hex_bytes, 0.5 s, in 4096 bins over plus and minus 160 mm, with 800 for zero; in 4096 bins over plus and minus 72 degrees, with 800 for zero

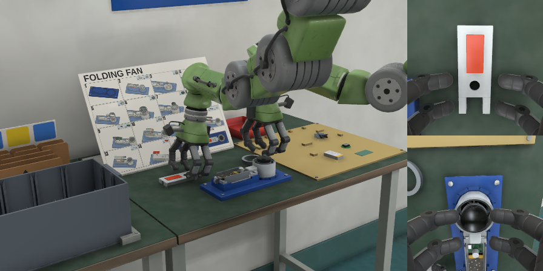R 144 473 1296, 0 100 0, 55 0 -84, 33, tips 18 -24 131, 18 24 131, -18 24 130, -18 -24 130. L -58 534 1314, -16 98 -11, -55 0 84, 49, tips 19 32 131, 18 -32 131, -18 -32 131, -18 32 131. Base. Camera 1327, -1 31 95, 100 3 0

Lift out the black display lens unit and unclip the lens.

80E7EF926800800800BD880080080080080080080080080080080080091568550880180B8019CA800800800800800800800800800800800800800800800
